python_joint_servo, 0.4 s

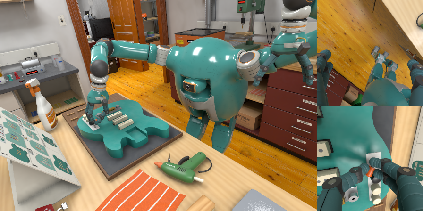R joints 122 73 -90 100 -91 82 -112, 576 -259 956, 25 -15 -96, 94 -22 28, 2, tips 0 -10 145, 12 7 146, -12 12 147. L joints 85 124 -24 119 -47 110 -23, 287 380 1134, 0 1 -100, 50 -87 -1, 126, tips 0 75 145, 12 -74 147, -12 -74 147. Torso joints 406. Base. Camera 959 438 1397, -67 -57 -48, -60 79 -11
right.servo_j([2.124, 1.267, -1.577, 1.746, -1.585, 1.428, -1.956])
right.gripper.move(0.002)
right.move_thumb(0.000, -0.010, 0.145)
right.move_index(0.012, 0.007, 0.146)
right.move_middle(-0.012, 0.012, 0.147)
left.servo_j([1.476, 2.163, -0.415, 2.074, -0.826, 1.922, -0.405])
left.gripper.move(0.126)
left.move_thumb(0.000, 0.075, 0.145)
left.move_index(0.012, -0.074, 0.147)
left.move_middle(-0.012, -0.074, 0.147)
torso.move(0.406)
base.move(0.000, 0.000, 0.000)

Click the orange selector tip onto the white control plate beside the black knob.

right.servo_j([2.163, 1.186, -1.634, 1.817, -1.735, 1.532, -1.841])
right.gripper.move(0.000)
right.move_thumb(0.000, -0.008, 0.145)
right.move_index(0.012, 0.007, 0.145)
right.move_middle(-0.012, 0.008, 0.145)
left.servo_j([1.477, 2.163, -0.416, 2.074, -0.826, 1.921, -0.405])
